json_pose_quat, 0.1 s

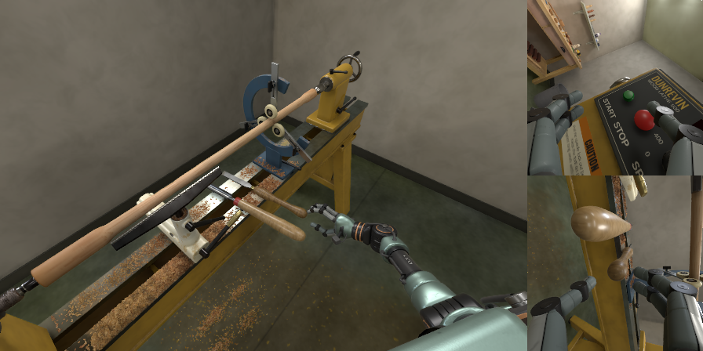R 554 -342 924, 75 58 -33, 33 10 94, 52, tips 0 -35 145, 12 33 146, -12 34 146. L 62 594 1053, 13 96 26, 39 -29 87, 90, tips 0 54 145, 12 -53 147, -12 -53 147. Base. Head -17 46. Camera 128 -24 1659, 66 -21 -72, -29 -96 0
{"right": {"position": [0.554, -0.342, 0.924], "rotation": [0.221, 0.404, 0.707, 0.537], "gripper": 0.052, "thumb": [0.000, -0.035, 0.145], "index": [0.012, 0.033, 0.146], "middle": [-0.012, 0.034, 0.146]}, "left": {"position": [0.062, 0.594, 1.053], "rotation": [0.120, -0.171, -0.582, -0.786], "gripper": 0.090, "thumb": [0.000, 0.054, 0.145], "index": [0.012, -0.053, 0.147], "middle": [-0.012, -0.053, 0.147]}, "base": [0.000, 0.000, 0.000], "head": [-0.299, 0.801]}

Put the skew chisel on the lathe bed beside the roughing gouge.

{"right": {"position": [0.534, -0.362, 0.938], "rotation": [0.221, 0.403, 0.707, 0.538]}, "left": {"position": [0.061, 0.593, 1.053], "rotation": [0.120, -0.170, -0.582, -0.786], "middle": [-0.012, -0.054, 0.146]}}
